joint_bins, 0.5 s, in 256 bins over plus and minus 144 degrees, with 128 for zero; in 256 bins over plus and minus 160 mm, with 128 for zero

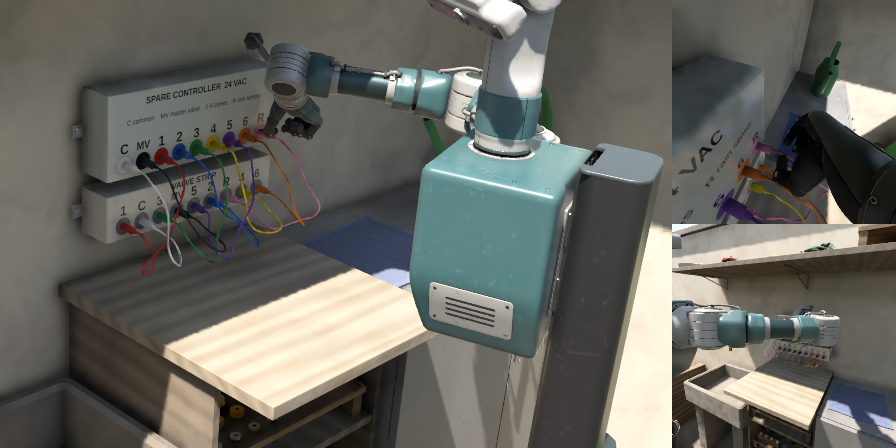R joints 84 66 -81 88 41 -96 133, 596 -507 228, 46 -14 -88, -29 -96 0, 6, tips 17 32 107, 18 62 108, 6 44 74, -10 40 66, -22 39 60. Torso joints 726. Base. Camera -255 1251 864, 35 -86 -38, -91 -41 9

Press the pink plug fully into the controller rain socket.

127 127 128 126 128 129 128 23 128 128 128 128 128 128 128 128 128 128 128 128 128 128 128 128 128 128 128
